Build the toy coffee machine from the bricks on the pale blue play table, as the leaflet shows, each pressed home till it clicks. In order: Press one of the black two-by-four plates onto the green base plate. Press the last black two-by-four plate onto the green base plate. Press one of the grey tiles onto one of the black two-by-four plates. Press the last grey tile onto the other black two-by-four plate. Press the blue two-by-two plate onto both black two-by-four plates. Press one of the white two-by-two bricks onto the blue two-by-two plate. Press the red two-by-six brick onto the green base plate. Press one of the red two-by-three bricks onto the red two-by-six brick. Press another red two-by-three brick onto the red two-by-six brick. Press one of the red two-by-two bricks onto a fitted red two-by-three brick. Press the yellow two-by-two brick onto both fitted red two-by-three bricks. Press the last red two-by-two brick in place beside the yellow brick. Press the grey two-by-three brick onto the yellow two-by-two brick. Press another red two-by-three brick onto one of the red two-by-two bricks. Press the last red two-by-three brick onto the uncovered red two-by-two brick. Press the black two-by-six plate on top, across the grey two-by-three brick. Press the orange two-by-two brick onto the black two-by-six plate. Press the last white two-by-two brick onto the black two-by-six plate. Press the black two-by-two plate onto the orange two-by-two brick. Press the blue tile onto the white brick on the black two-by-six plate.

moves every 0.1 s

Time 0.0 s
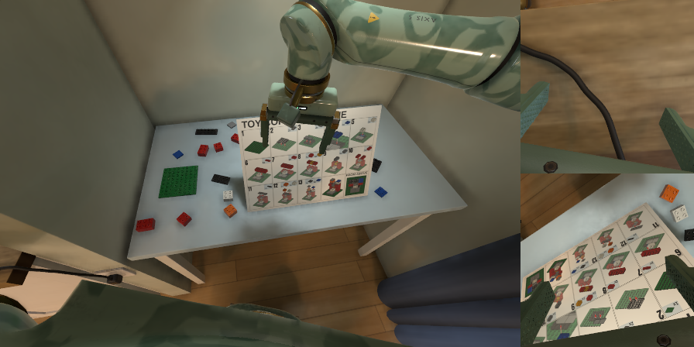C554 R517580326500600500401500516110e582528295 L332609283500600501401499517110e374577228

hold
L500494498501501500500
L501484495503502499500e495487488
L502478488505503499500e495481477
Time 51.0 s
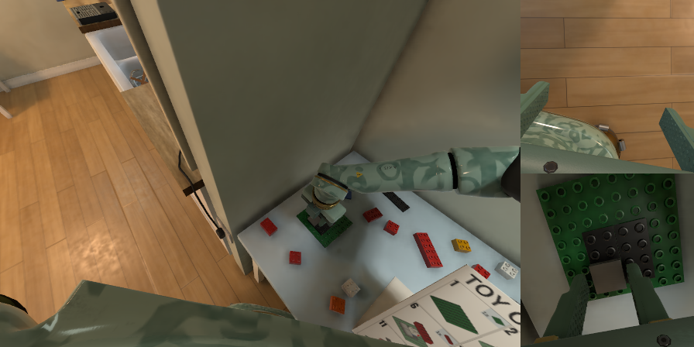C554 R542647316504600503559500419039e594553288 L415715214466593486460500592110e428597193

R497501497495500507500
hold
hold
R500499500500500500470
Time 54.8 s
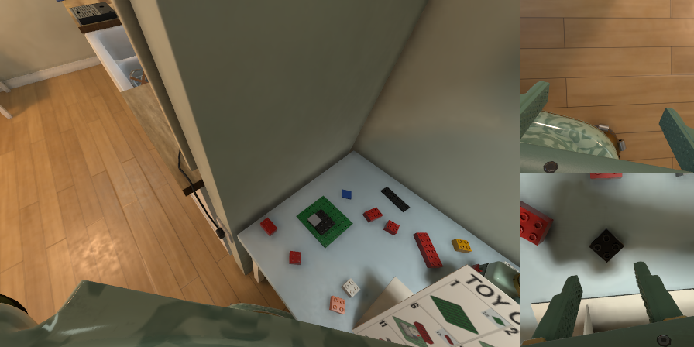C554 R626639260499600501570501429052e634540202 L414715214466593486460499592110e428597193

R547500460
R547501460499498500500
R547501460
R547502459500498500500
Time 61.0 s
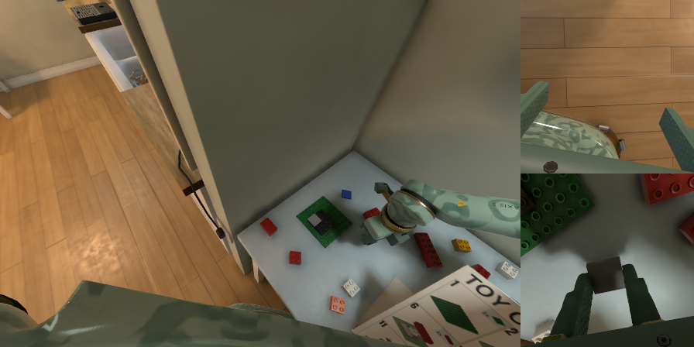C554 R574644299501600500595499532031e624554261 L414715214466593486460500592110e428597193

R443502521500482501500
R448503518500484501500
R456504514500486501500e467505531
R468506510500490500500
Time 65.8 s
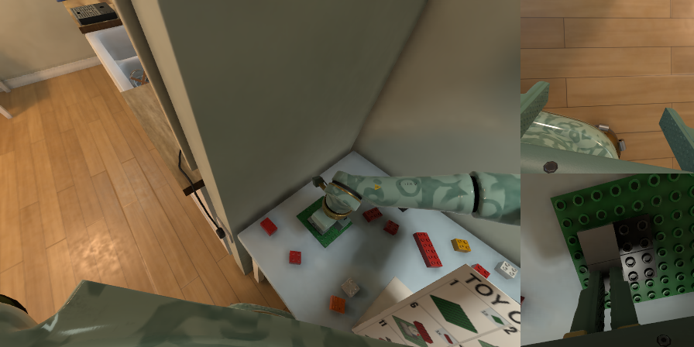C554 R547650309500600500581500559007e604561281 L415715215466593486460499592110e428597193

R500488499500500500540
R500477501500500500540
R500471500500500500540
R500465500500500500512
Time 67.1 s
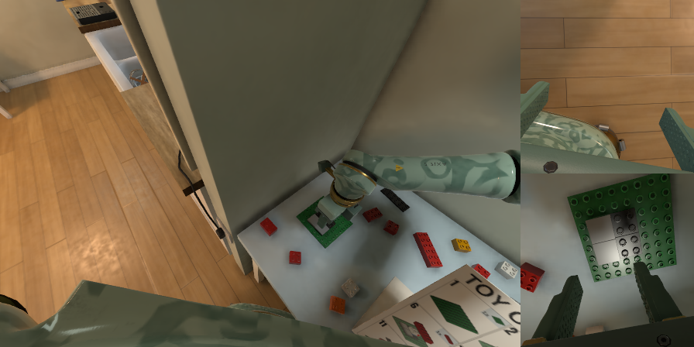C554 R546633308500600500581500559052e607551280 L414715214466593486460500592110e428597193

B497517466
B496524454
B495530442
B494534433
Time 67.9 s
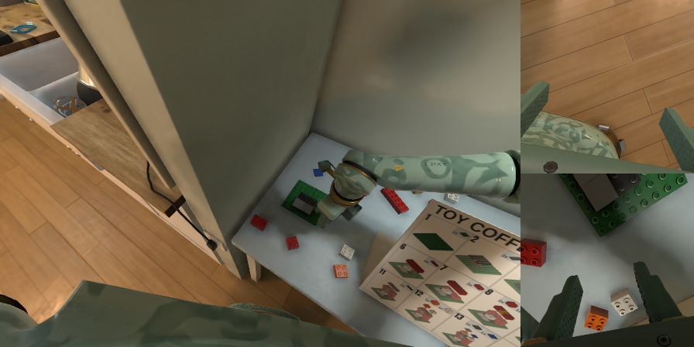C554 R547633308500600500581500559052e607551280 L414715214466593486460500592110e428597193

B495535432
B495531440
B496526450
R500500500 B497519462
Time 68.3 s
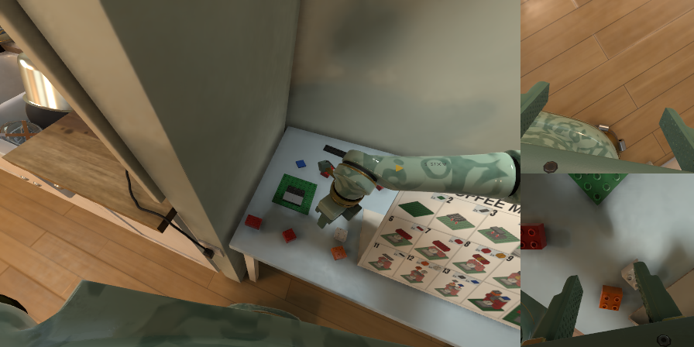C554 R547633308500600500581500559052e608551280 L415715214467593486460500592110e428597193

B498512475
hold
hold
hold
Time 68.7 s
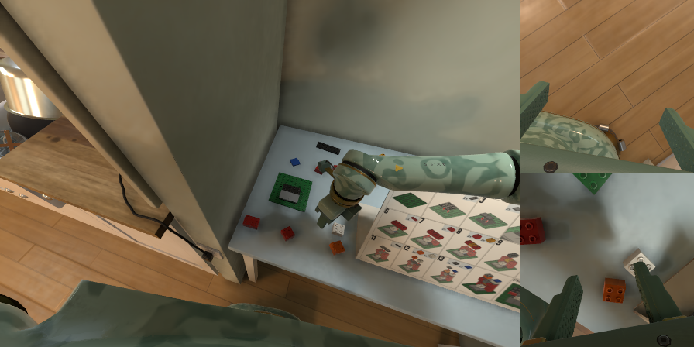C554 R547633308500600500581500559052e607551280 L415715214467593486460500592110e428597193

R507491493500507500500 B500500499
R514482485500516500500
R523479478500524500500
R529482473500530500500
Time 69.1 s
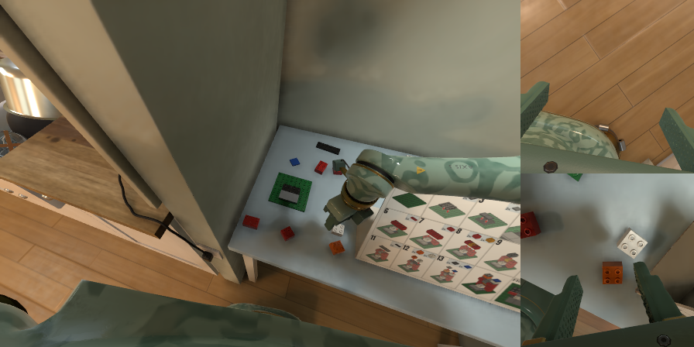C554 R552627303500600500591500542052e614548275 L415715214466593486460500592110e428597193

R533487471500533500500
R535492472499533500500
R538495473499533500500
R539498475500533500500
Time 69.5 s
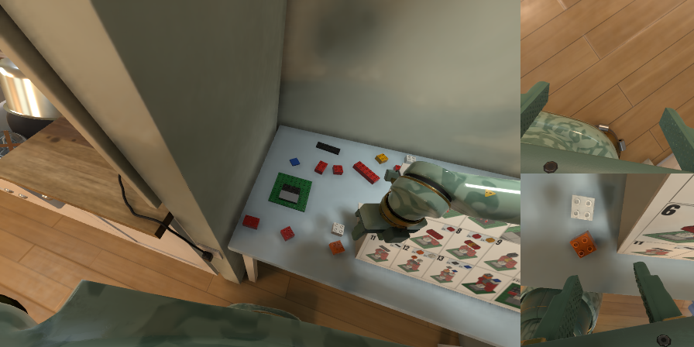C554 R567623291500600500600500494052e627547257 L415715214466593486460500592110e428597193

R540500477500532500500
R540500478500532499500
R541502478499533499500
R542502479499533500500
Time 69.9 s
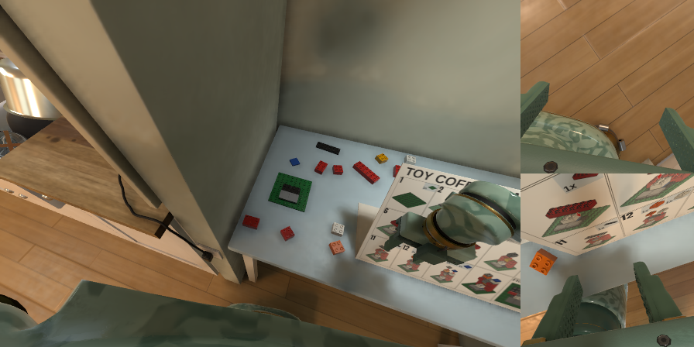C554 R584623282500600500586500449052e635546236 L415715214466593486460500592110e428597193

R543503480500533500500
R543504480500533499500
R542504481500532499500
R543504480499533499500
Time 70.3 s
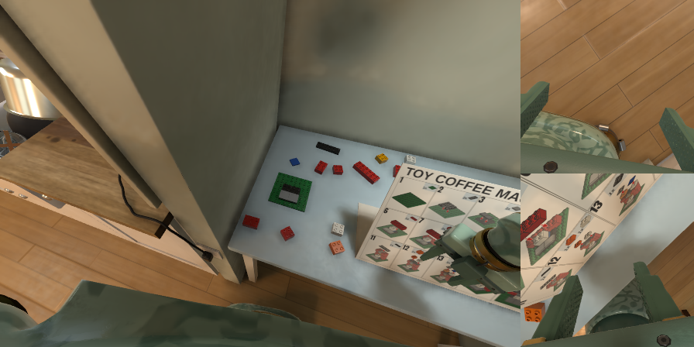C554 R602625274500600501552501414052e636541217 L415715214466593486460500592110e428597193

R542504481500532500500
R543504481500533500500
R543504481500532499500e496494474
R543505481500533499500e495496476
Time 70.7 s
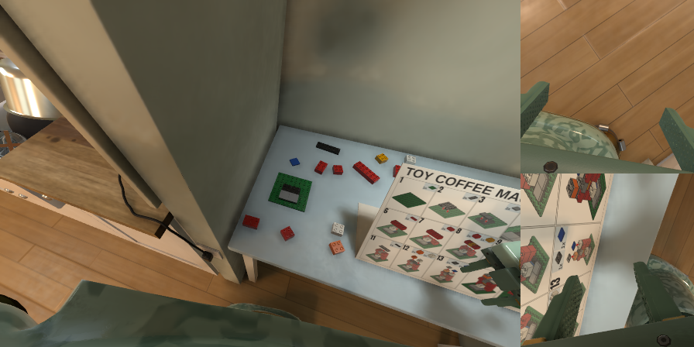C554 R620627266500600500506500400052e635537204 L415715214466593486460500592110e428597193

R542505482500533500500e495497480
R543505481500532500500e495498483
R543505482500532499500
R543506482499533499500
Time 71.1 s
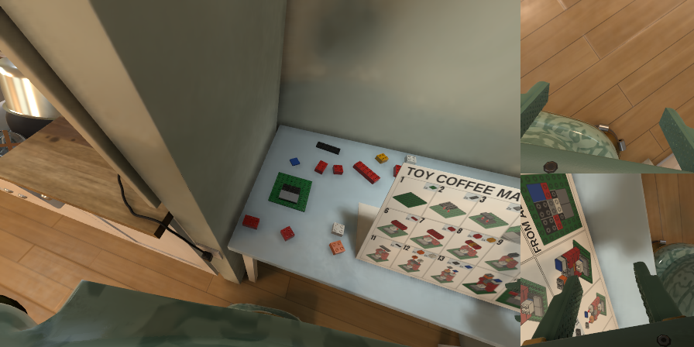C554 R638629258500600500459500409052e633535196 L414714214466593486460500592110e428597193

R543507483500533499500
R544508484500533499500
R545510486500533499500
R546512490500532500500
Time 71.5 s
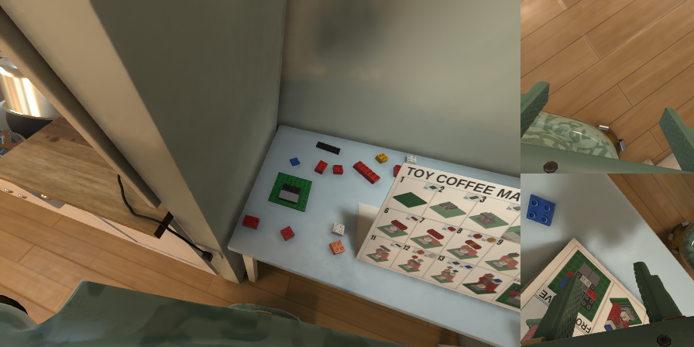C554 R656632251500600500421500438052e633536197 L414714214466593486460500592110e428597193

R546517493500532500500
R545521497500532499500
R540525499500527499500
R532527500500521499500
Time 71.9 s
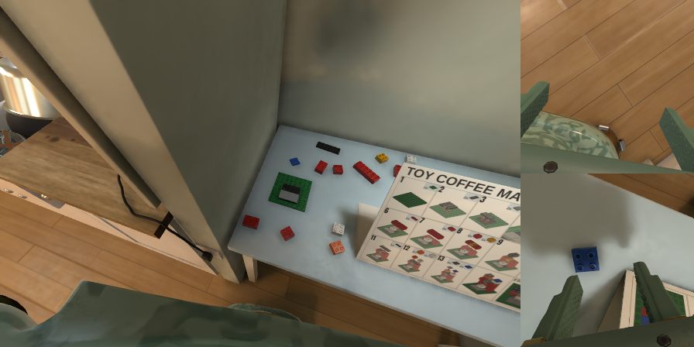C554 R675641249499600500402499479052e636540209 L414714214466593486460500592110e428597193

R518526500500511498500
R506522500
R500513500
R499505500500500500500
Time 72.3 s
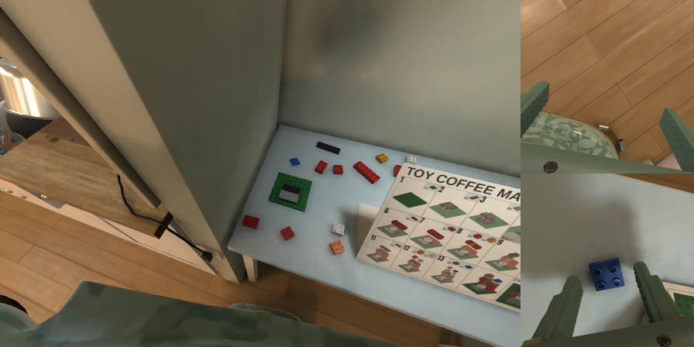C554 R680650249500600500401500489052e636545219 L414714214466593486460500592110e428597192

hold
hold
hold
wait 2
R499499501
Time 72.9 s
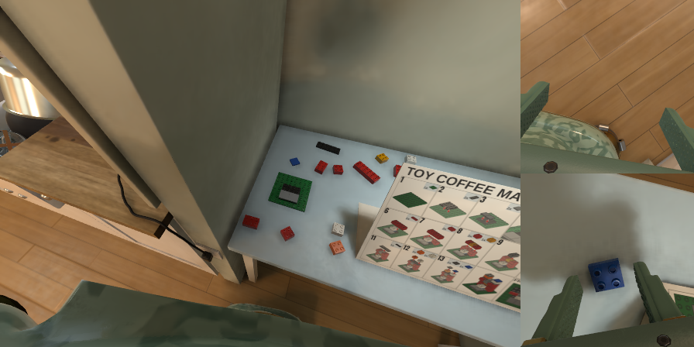C554 R679650249500600500401500489052e636545219 L414714214466593486460500592110e428597192

hold
R499500500
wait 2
R501504502
R502507504
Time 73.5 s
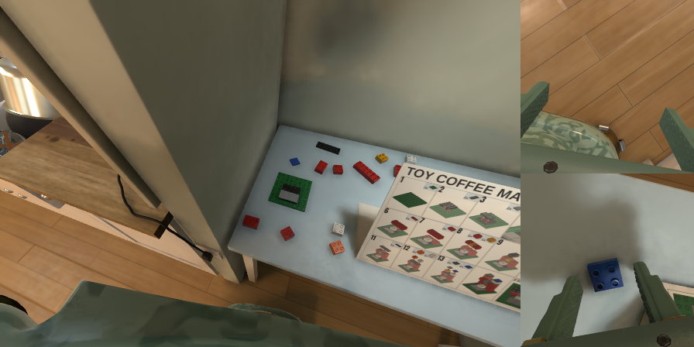C554 R679651250500600500401500489052e636546220 L415714214466593486460499592110e428597193

R502508504
R501507502
hold
hold
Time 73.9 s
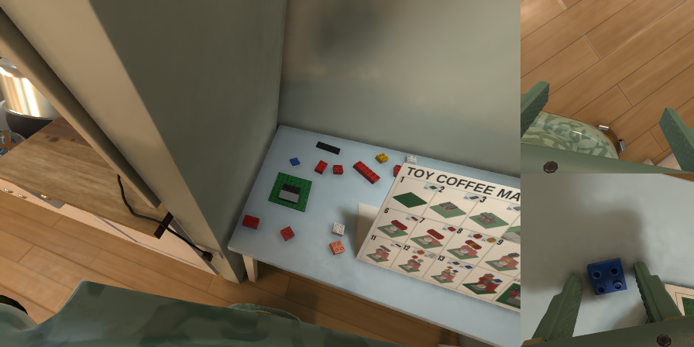C554 R680654251500600500401500489052e636548223 L414714214466593486460500592110e428597192

R500500500499500500500
R500500500499500500492
hold
R500499499500500500492
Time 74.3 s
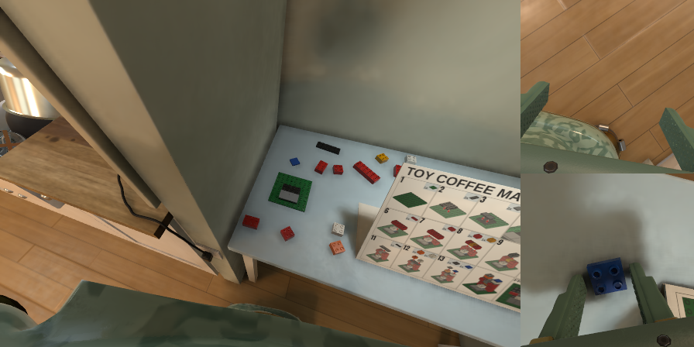C554 R680654251500600499401500489044e636549223 L414714214466593486460500592110e428597192

hold
R500500500500500500492
R500500500
R500500500500500500492
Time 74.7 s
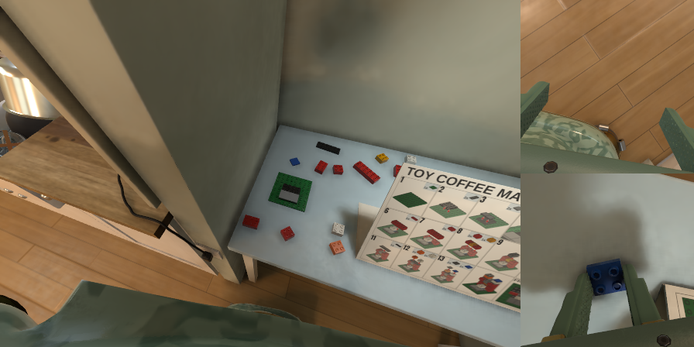C554 R680654251500600500401500489031e636549223 L415714214466593486460500592110e428597192

hold
hold
hold
R500494500
R499486500500499500500
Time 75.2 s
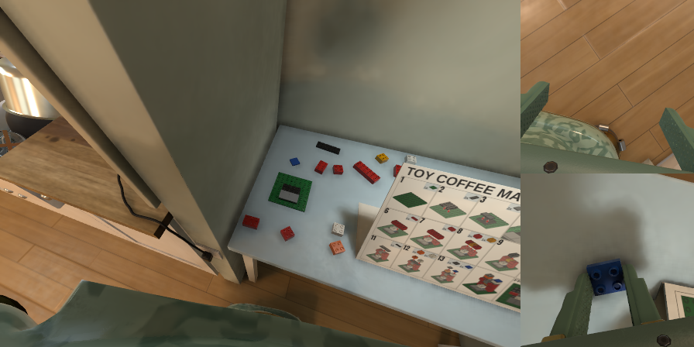C554 R680652250500600499401500489031e636548222 L414714214466593486460500592110e428597192

R494473501500497500500
R489463503500493500500
R481454507500489501500
R476449512500487501500
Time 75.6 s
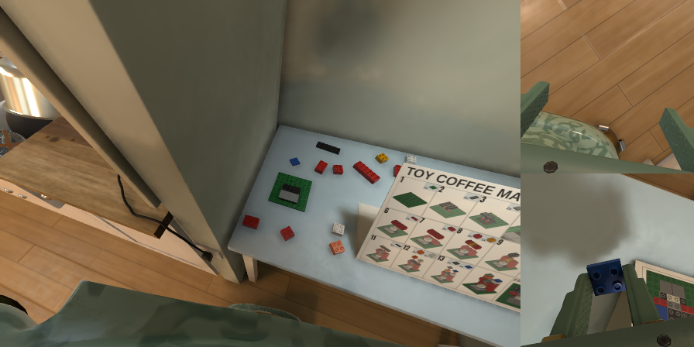C554 R674636253500600500403500477031e636540210 L414714214466593486460499592110e428597193

R473448517500485501500
R470450521500483501500
R468452525500482501500
R467455528500482501500
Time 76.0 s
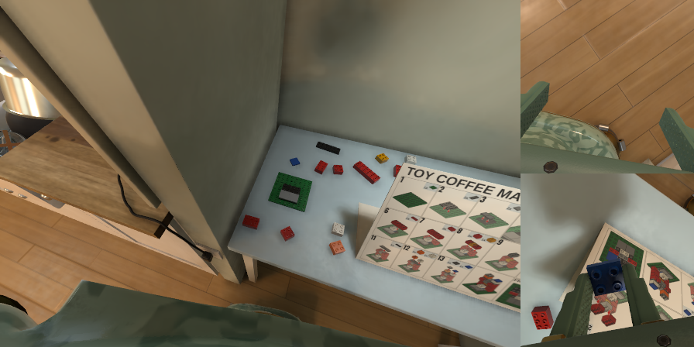C554 R662615262501600500411501454031e634536199 L414714214466593486460499592110e428597193

R466457531499482501500
R465459533499482501500
R464461535500481501500
R463463537500480501500
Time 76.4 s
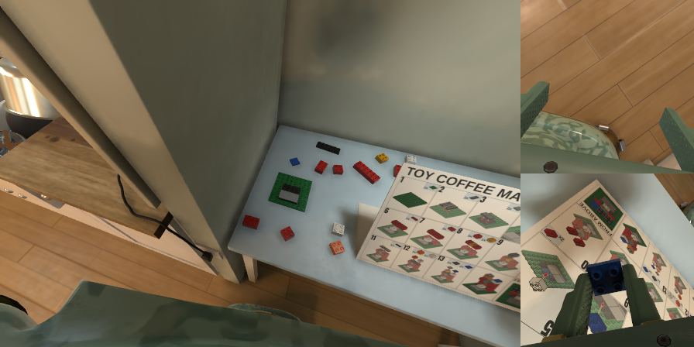C554 R648598275501600500426501432031e635535203 L414714214466593486460500592110e428597193

R463465538500480501500
R463468539500480501500
R462472542500479501500
R462475544500479501500e502499547
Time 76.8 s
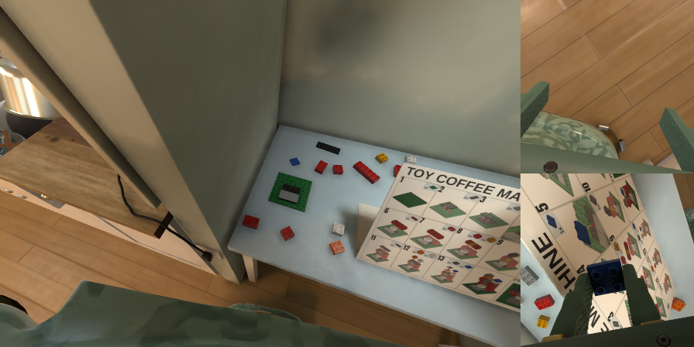C554 R632585292500600500450500414031e637536217 L414714214466593486460500592110e428597193

R461480545500479501500e498496550
R461486545500479500500e494496552
R460493546500478500500e490498554
R458498547500477500500e487498551
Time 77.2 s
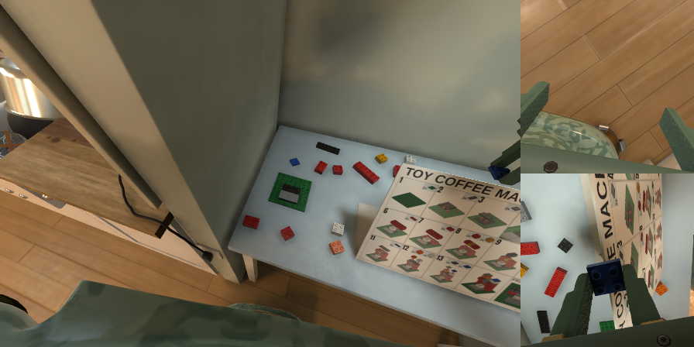C554 R616581311500600499479499402031e634536240 L415715214466593486460500592110e428597193

R458504545501477500500
R456508543501477500500
R455514539501477501500
R454520535501477501500
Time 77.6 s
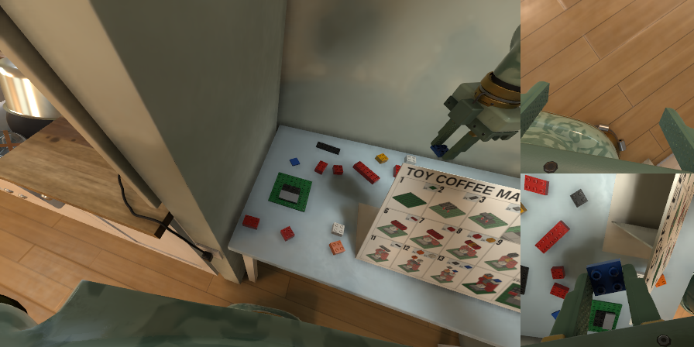C554 R598584329500600499513499401031e626536260 L415714214466593486460500592110e428597193

R453526530501477500500
R452529526501477500500
R451533521500478500500
R452535517500479501500
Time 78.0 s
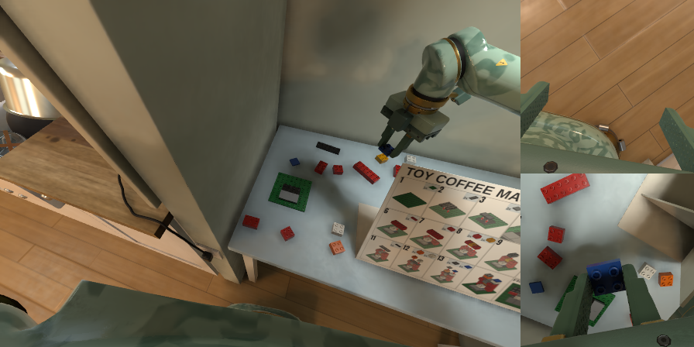C554 R577597339501600499544499410031e615541275 L415714214466593486460500592110e428597193

R452538512501479501500
R453539509501479501500
R453541506501480500500
R453542504500480500500
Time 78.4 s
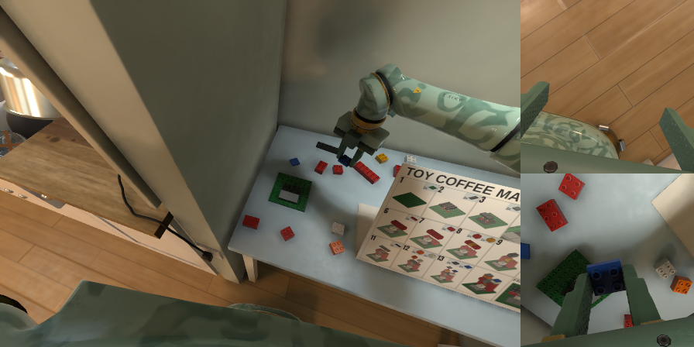C554 R557613343501600500569499427031e602549285 L415714214466593486460500592110e428597193

R455543502500481501500
R455544501501481501500
R456545500501481501500
R459545500501482500500
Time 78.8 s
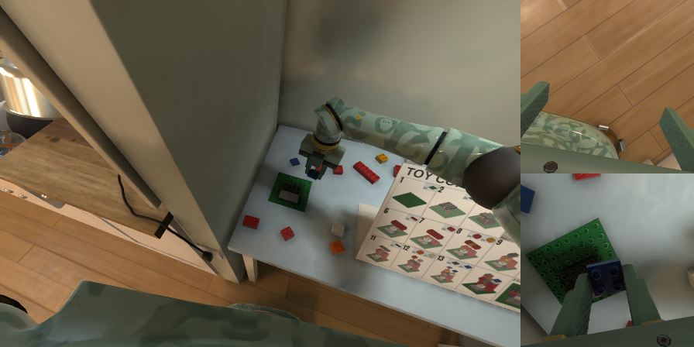C554 R539631344500600500586500449031e587559290 L415714214466593486460500592110e428597193

R464542499500485500500
R471536498500488500500
R479529498501491501500
R487521499501494501500
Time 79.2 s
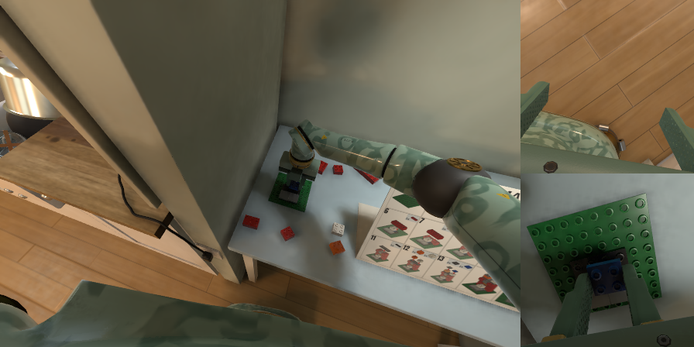C554 R527645344500600500593500464031e573567292 L415714214466593486460500592110e428597193

R494511500
R498504499
hold
hold
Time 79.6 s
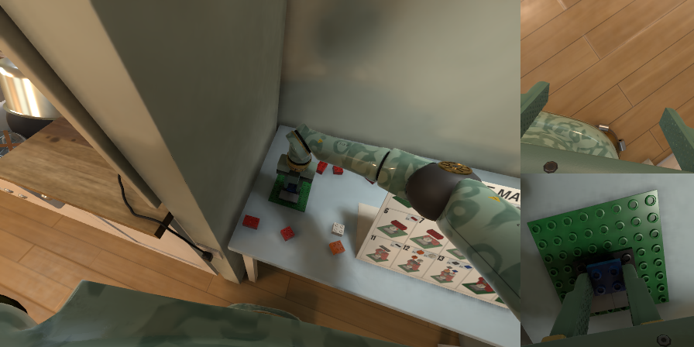C554 R526647344500600500594500465031e571569291 L415714214466593486460500592110e428597193

hold
R500501501500499500490
R499503502
R499504501
R500505500
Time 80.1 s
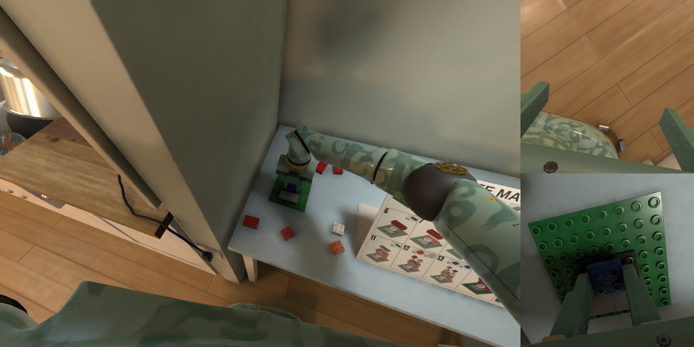C554 R526648344500600500594500466031e570569291 L415714214466593486460500592110e428597193

R500504500
R500503500
R500502499
R500502499
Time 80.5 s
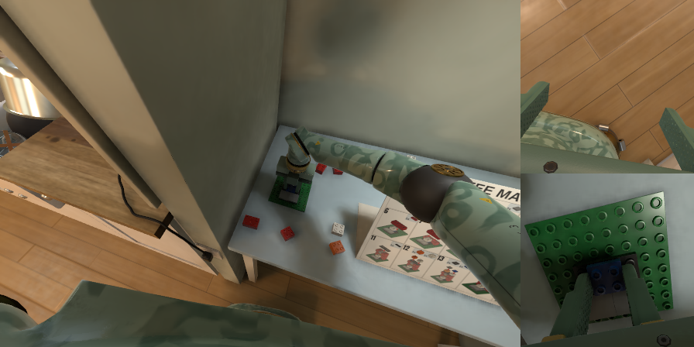C554 R526649344500600500594500466031e569570291 L415714214466593486460500592110e428597193

hold
R501501500500500500510
R501501500500500500508
hold
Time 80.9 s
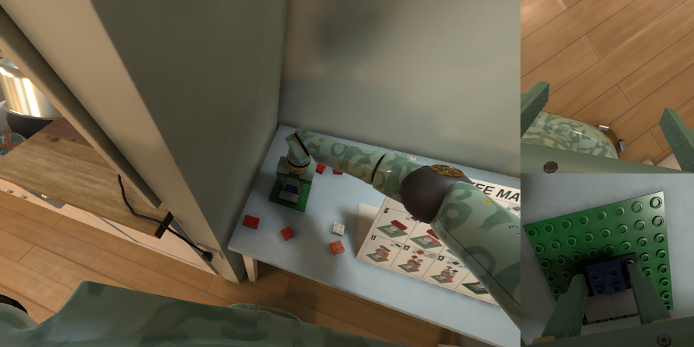C554 R526650344500600500594500466040e569570291 L415714214466593486460500592110e428597193

hold
R500498500
R500492500
R500486500
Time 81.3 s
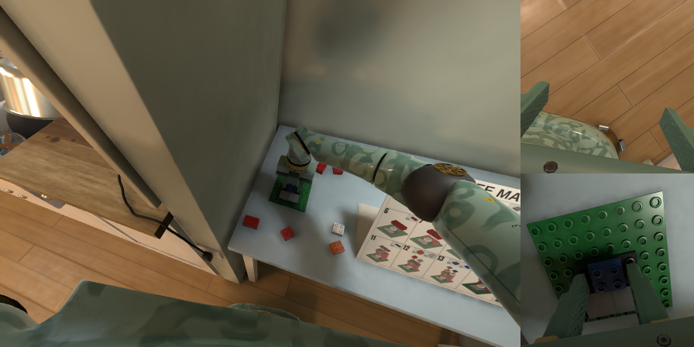C554 R526648344500600500594500466039e570569291 L415714214466593486460500592110e428597193

R499489499
R498496498
hold
hold
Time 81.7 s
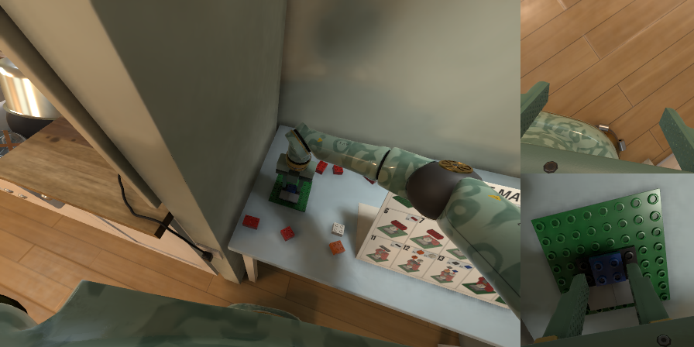C554 R526646344500600500594500466039e571568291 L415714214466593486460500592110e428597193

R500500500500500500470
hold
hold
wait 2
R500501500
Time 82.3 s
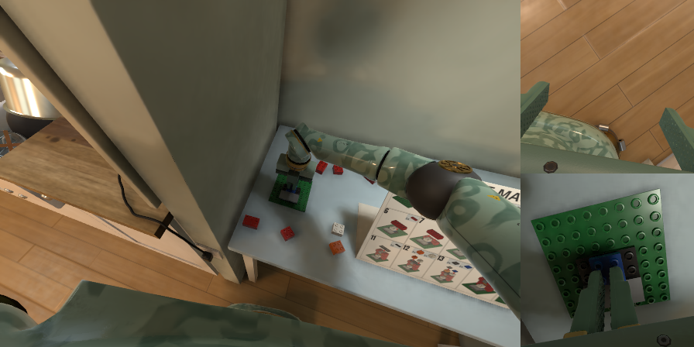C554 R526646344500600500594500466007e571568292 L415714214466593486460500592110e428597193

R500503500
R500504499
R500504499
R500504500
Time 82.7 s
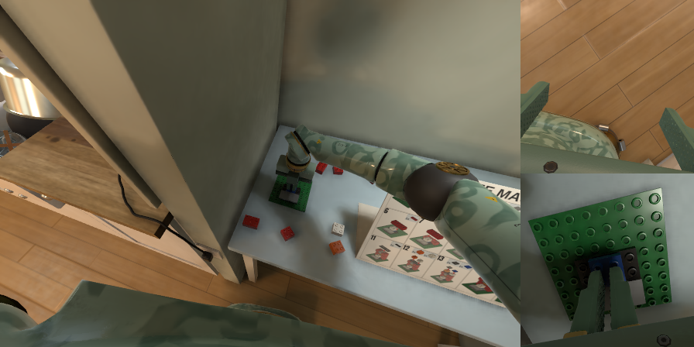C554 R526647344500600500594500466007e570569291 L415714214466593486460500592110e428597193

R500505500
R500507500
R500508500
hold
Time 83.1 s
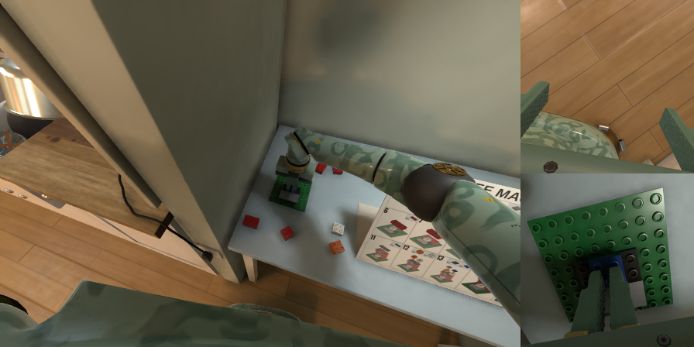C554 R526648344500600501594500466007e569569292 L415715215466593486460499592110e428597193

hold
R501497500
R501488499499499500500
R505477495499493500500
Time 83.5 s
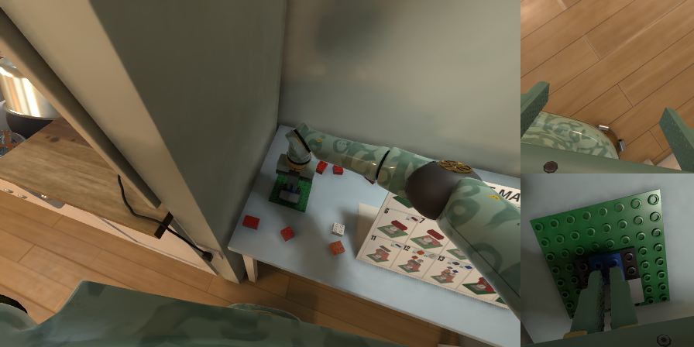C554 R526645343500600500595500467007e571568291 L415714214466593486460500592110e428597193

R510472488499486500534
R517478482499479500500
R521486478498473500500
R522493476497470500500
